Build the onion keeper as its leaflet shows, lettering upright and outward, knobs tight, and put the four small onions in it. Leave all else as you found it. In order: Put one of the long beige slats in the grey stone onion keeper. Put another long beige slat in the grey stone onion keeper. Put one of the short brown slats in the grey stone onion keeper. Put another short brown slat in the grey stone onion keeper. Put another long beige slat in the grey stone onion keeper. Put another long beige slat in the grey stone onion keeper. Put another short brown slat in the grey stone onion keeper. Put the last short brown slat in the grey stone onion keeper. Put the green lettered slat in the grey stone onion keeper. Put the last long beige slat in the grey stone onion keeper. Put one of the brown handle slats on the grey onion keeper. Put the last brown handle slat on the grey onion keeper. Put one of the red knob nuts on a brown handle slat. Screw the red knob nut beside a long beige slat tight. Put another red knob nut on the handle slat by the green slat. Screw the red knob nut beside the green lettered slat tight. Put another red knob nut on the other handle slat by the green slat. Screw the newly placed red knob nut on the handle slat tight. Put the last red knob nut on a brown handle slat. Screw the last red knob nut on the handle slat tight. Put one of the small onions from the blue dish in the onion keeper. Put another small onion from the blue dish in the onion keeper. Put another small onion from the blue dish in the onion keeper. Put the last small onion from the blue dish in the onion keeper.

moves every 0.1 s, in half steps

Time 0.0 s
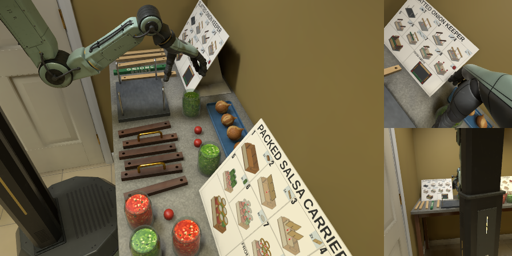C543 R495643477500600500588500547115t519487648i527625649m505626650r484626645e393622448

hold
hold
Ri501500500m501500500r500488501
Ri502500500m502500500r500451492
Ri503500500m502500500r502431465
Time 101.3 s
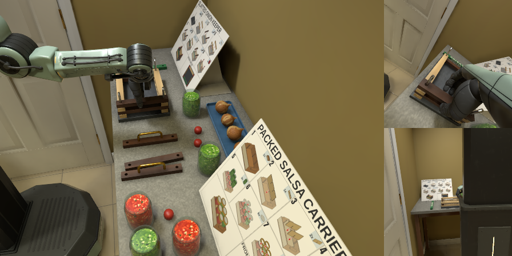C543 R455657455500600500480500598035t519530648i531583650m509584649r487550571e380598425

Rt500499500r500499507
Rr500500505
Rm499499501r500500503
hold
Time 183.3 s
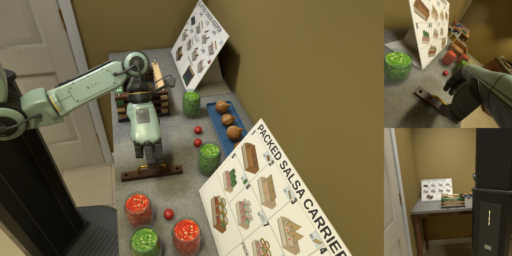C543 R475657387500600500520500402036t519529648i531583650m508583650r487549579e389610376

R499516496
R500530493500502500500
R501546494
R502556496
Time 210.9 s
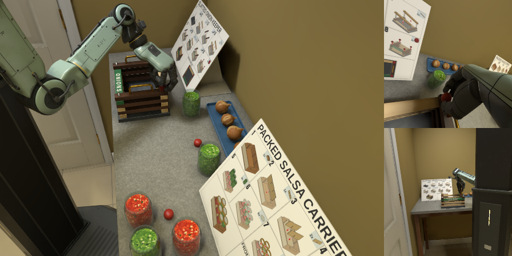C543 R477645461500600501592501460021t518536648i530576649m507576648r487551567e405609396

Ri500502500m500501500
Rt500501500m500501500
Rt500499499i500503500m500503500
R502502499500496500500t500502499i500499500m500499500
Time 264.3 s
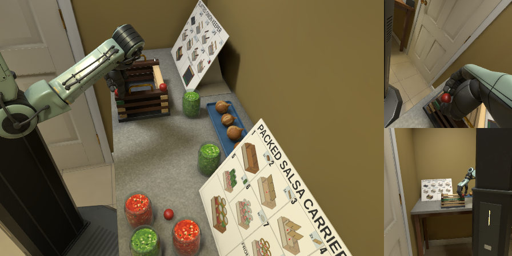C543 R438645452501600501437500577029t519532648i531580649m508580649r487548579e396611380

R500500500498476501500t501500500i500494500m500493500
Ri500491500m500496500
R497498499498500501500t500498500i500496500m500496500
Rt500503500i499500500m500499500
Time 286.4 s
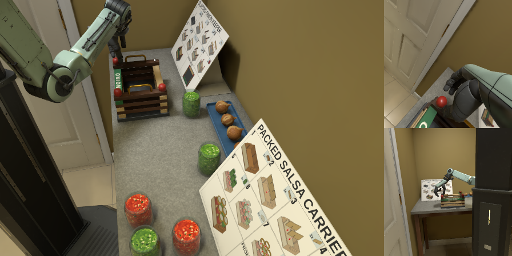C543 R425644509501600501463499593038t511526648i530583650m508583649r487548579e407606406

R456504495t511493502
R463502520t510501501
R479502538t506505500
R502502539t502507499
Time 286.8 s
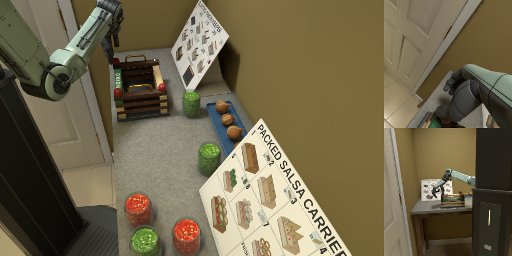C543 R418644513500600500463500593042t526523650i530583650m508583649r487548579e405606407

R519500533t498508499
R534498516t494506499
R541500497t492502500
R534504475t492497500
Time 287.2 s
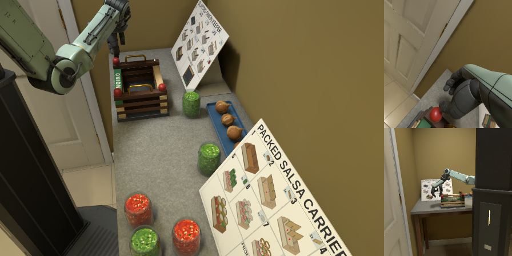C543 R424644516500600501463500593027t522537647i530583650m508583649r487548579e408604412

R523504458t494493501
R501504454t497490502
R481504457t501488502
R463506474t506489502
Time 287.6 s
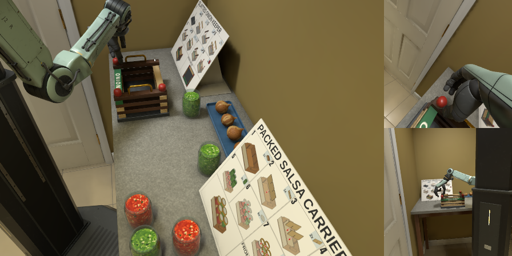C543 R424644509501600501463499593038t511526648i530583650m508583649r487548579e407606406

R456506495t510494502
R466504520t510501501
R479502538t507506500
R500500540t502509499
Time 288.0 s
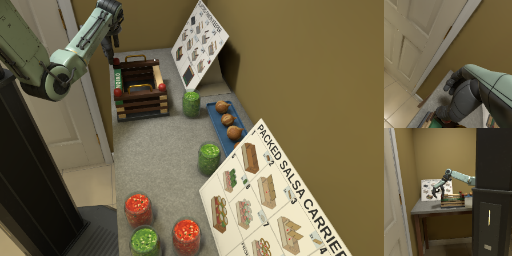C543 R418645513500600500463500593042t526522650i530583650m508583649r487548579e405606407

R520498534t498510499
R534498516t494508499
R542500494t493503499
R536504474t493498500
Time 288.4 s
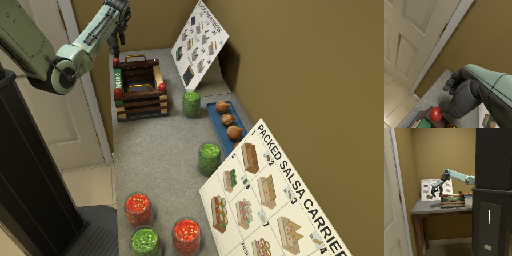C543 R424644516500600501463500593027t521538647i530583650m508583649r487548579e408604412

R523504463t495493501
R509504470t498490502
R501504483t502488502
Rt503490502
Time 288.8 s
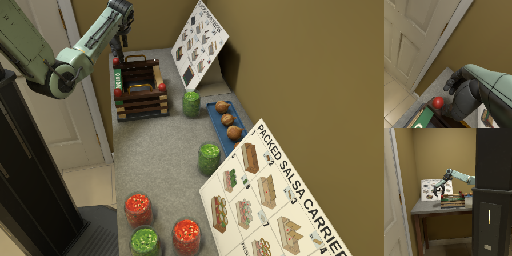C543 R427644512500600501463499593034t514530648i530583650m508583649r487548579e408605408

Rt505492501
Rt506496501
R491502487t506499501
R482500473t506501500
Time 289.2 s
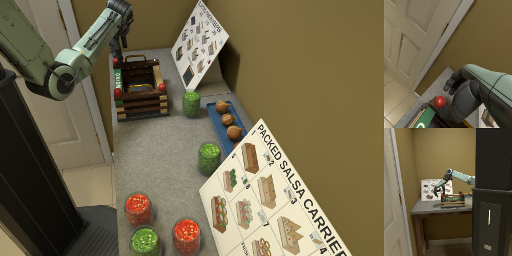C543 R426645511500600501463500593041t516523649i530583650m508583649r487548579e408606407

R468500478t506503500
R461500495t505506500
R465502516t503507499
R477500534t501507499
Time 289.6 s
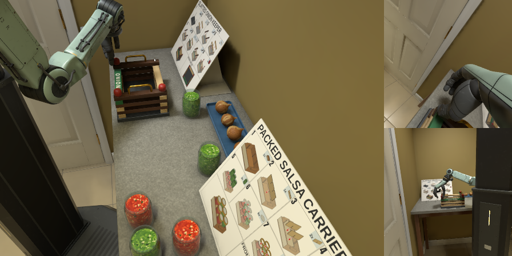C543 R418645511500600500463500593038t524526649i530583650m508583649r487548579e405607405

R498500540t498506499
R516500535
R529500519t495502500
R538500499t495500500
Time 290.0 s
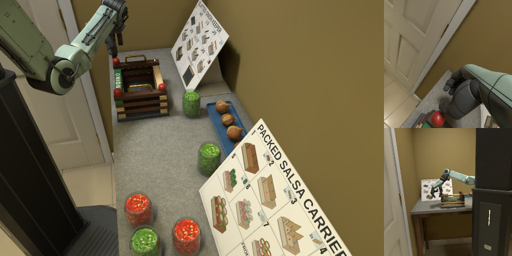C543 R422644517500600500463500593029t522535648i530583650m508583649r487548579e407605411

R534502480t495497500
R526502463t497494501
R506504455t499491502
R486504457t502489502
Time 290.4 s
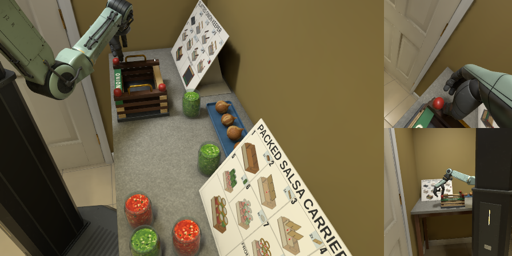C543 R426644511501600501463499593030t512534647i530583650m508583649r487548579e408606408

R468504470t506488502
R458504487t510497501
R480504492498484501500t508504500i500497500m500497500
R518504483500460500500t504513499i500498500m500498500
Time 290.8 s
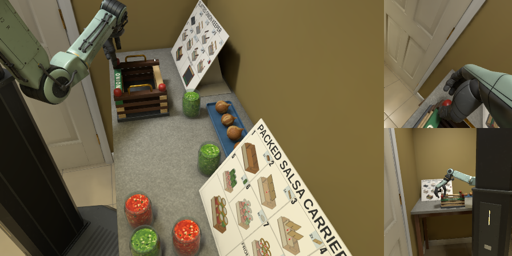C543 R421645507501600500454500589038t520525649i530582650m508581649r487548579e406607405

R531504485501448502500t502522496i499494498m499494498r500500497
R517502493499446503500t501527493i499490497m499491497r500500496
R504500499500462500500t501523493m499492497
R499498503500484500500t500524491i499493498m500493497r500500497
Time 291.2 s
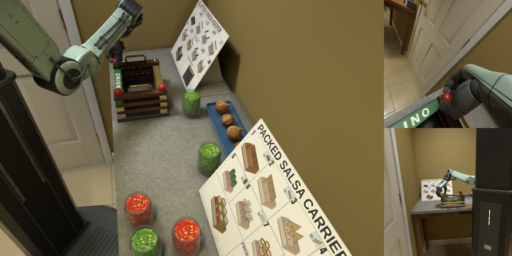C543 R425645505500600501429499570019t523538647i530575648m507576647r487548575e412604411

R498496504i499493498r500500497
Rt500526491i499490498m500490497r500500497
R498498504500506500500r500501497
R498498504500514500500r500501497
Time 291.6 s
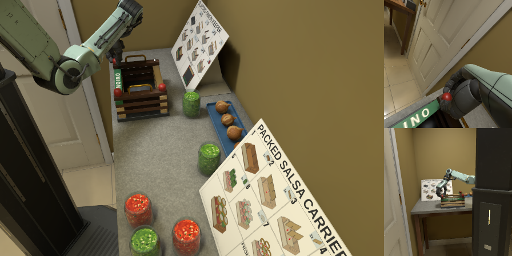C543 R425645505500600500431500572018t522537648i530574649m508575648r487549571e412604412

R498498504500534500500r500501497
R498498504500560500500r500501497
R499498503502574499500i499491497r500501498
R499498503502572499500
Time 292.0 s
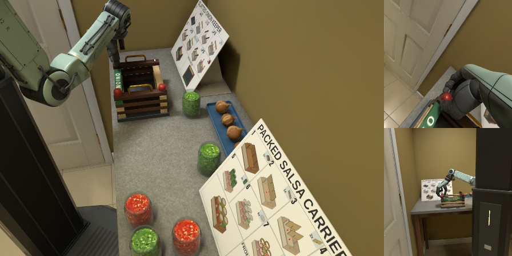C543 R425645505500600500469500595018t522537648i530574649m508575648r487550568e406607403

R499498503503566501500r500502499
R499500503501564502500
R499498503500562500500
R499498503501560497500
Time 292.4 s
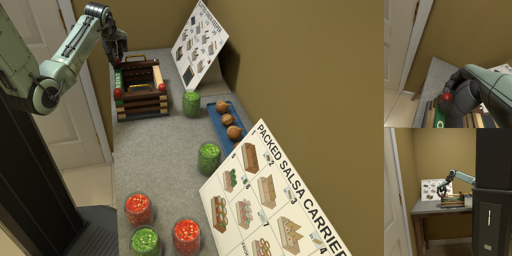C543 R425645505499600500517500599018t522538648i530574648m508575648r487552567e401609396

R501498502502560499500
R501498502500562500500
R501498502500562500500
R501498502500554500500t501517494i499494498m500493497
